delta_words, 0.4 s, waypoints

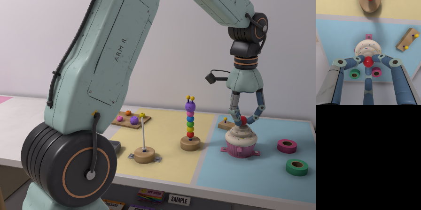R 220 370 796, 1 100 0, 70 -1 71, 21, tips 0 -19 146, 17 9 145, -16 10 146. Base. Camera 475, -1 37 93, 100 4 0

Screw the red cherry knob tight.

R right 0 cw 49 close 15t500513494i484492492m516490491
